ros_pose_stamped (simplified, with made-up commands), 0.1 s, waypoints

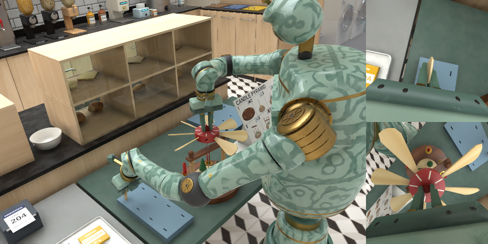R 362 -98 267, 0 0 -100, 85 52 0, 17. L 651 85 72, 43 -24 -87, -49 -87 0, 2. Base. Camera 129 901 853, 27 -84 -48, -96 -27 -7
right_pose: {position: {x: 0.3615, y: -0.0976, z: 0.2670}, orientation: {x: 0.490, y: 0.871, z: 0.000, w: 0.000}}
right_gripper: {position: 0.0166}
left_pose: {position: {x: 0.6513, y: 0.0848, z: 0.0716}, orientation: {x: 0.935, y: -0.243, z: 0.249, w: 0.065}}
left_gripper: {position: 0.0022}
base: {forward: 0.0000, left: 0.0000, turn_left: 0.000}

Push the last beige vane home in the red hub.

right_pose: {position: {x: 0.3613, y: -0.0969, z: 0.2666}, orientation: {x: 0.541, y: 0.841, z: 0.000, w: 0.000}}
right_gripper: {position: 0.0000}
left_pose: {position: {x: 0.6510, y: 0.0851, z: 0.0933}, orientation: {x: 0.935, y: -0.243, z: 0.250, w: 0.065}}
left_gripper: {position: 0.0002}
base: {forward: 0.0000, left: 0.0002, turn_left: 0.001}
